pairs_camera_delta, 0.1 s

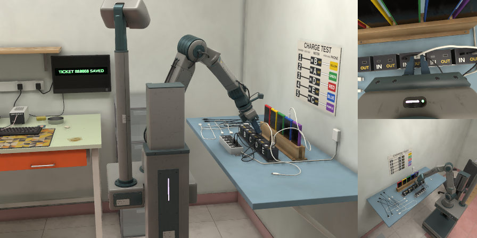R 375 53 2092, 49 82 30, 17 25 -95, 15. Base. Camera 670, 0 -97 -25

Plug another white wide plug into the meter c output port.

position x=+0 y=+8 z=+2 grip=-15 | base forward=+0 left=+0 turn_left=+0.0
